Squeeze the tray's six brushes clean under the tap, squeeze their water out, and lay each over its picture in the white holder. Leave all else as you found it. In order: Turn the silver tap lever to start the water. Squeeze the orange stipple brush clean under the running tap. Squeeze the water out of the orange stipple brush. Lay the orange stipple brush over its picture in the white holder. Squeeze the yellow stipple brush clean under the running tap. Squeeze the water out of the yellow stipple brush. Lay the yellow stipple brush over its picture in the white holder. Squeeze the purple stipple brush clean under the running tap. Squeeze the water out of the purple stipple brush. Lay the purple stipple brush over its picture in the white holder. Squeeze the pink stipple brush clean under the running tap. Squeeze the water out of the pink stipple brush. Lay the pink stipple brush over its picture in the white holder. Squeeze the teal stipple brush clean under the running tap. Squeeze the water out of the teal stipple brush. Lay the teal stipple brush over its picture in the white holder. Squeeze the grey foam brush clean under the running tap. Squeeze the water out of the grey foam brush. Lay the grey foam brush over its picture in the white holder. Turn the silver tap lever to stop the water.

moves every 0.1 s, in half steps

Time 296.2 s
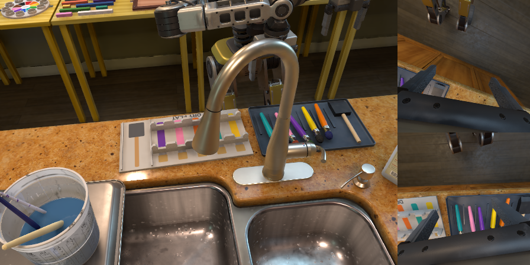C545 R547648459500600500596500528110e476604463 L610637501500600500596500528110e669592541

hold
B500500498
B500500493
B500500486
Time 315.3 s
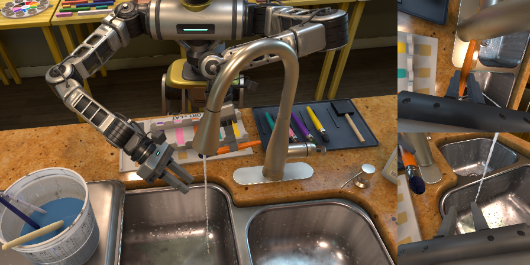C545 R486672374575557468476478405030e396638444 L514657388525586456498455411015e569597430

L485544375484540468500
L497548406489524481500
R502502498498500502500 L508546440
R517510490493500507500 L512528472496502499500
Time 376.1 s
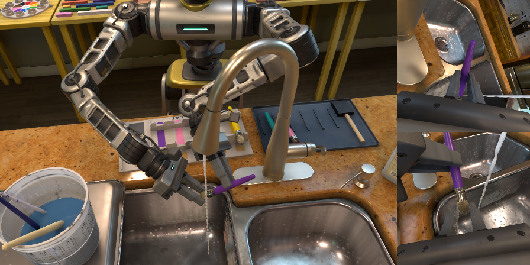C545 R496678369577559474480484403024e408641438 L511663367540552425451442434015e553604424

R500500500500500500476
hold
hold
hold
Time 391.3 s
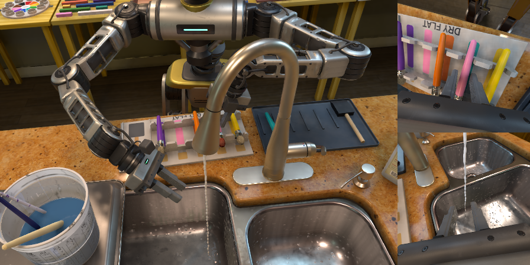C545 R482667365577559474480484403030e402636440 L505670428474596498595526515025e591622436

L502502500505500445500
L502502502507500445500e395460454
L502500502507500447500
L502500500506502457500
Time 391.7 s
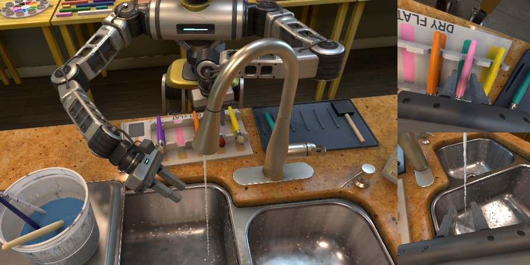C545 R482667365577559474480484403030e402636440 L505671429514599502598486515025e570614426

L502500500506500469474e440476488
L502498500502500484500
L500498500499500494500
hold
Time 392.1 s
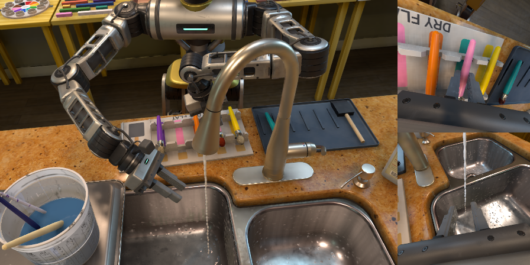C545 R482667365577559474480484403030e402636440 L506670429529596504594471515015e561611424

hold
hold
R501500504 L500472500e499466506
R501502506 L501442496502506500500e502442512
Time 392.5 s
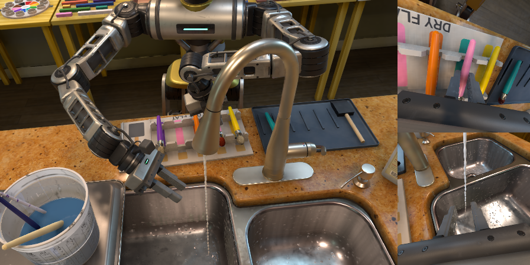C545 R482667365577559474480484403030e402636440 L506668428529596504594471515015e561608424

R501502510 L505430477504528499500e504438516
R502502512 L512436456506552497500e505434522
R502502514 L516452441507566495500e505446520
R502504514 L517468435507572493500e506474511
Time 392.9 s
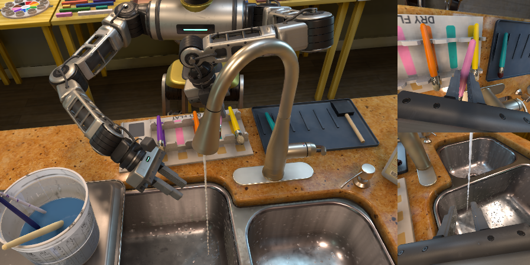C545 R482667367577559474480484403030e400636441 L508655420531595498593469482015e562595428

R504504514 L517480433505574489500e499474510
R504504512 L515486431502574486500e493474509
R502502512 L507494432497574478500e486486502
R501502510 L505504431495572475500e481500496
